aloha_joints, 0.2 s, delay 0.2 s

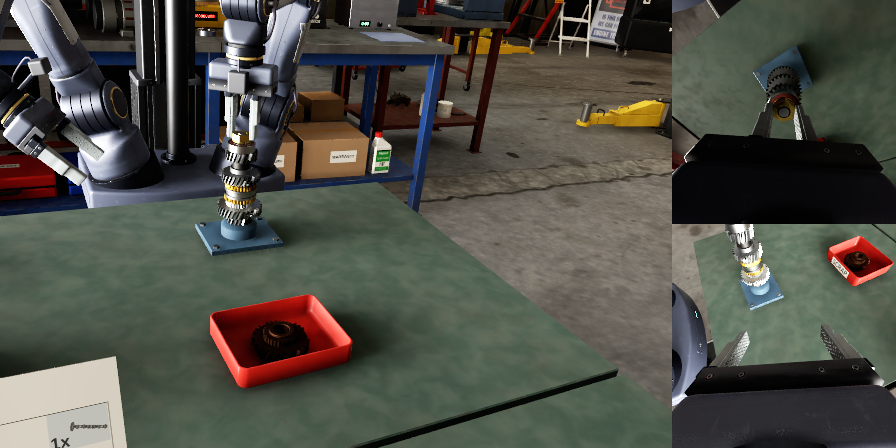R joints 28 10 4 101 33 69 70, 439 -259 967, 27 72 -64, 94 -35 0, 105. L joints -35 32 2 74 -17 86 6, 452 4 1014, 0 0 -100, 56 83 0, 29. Torso joints 402. Base. Camera 1486 -346 1362, -79 43 -43, 43 90 10
[-0.603, 0.563, 0.040, 1.285, -0.303, 1.506, 0.098, 0.27, 0.494, 0.176, 0.062, 1.754, 0.583, 1.212, 1.228, 0.95, 0.402, 0.000, 0.000, 0.000]

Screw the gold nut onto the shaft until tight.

[-0.479, 0.574, 0.239, 1.285, -0.394, 1.532, -0.817, 0.00, 0.494, 0.176, 0.062, 1.754, 0.583, 1.213, 1.228, 0.95, 0.402, 0.000, 0.000, 0.000]
